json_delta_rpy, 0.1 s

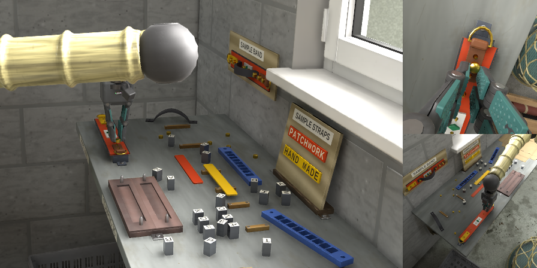R 575 2 64, 0 0 -100, -99 14 0, 12. Camera 88 -1552 612, 41 86 -32, 91 -42 4

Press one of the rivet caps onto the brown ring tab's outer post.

{"arm": {"grip": 0.00}}
